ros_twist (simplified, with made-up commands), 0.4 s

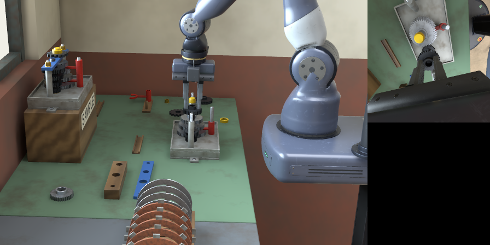R 362 -91 134, 1 -1 -100, -100 1 -1, 23. Camera 368 1437 669, 1 -93 -36, -100 -2 2

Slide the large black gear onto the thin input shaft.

twist: {linear: {x: 0.001, y: 0.003, z: -0.090}, angular: {x: 0.00, y: 0.00, z: 0.00}}
gripper: {position: 0.013}
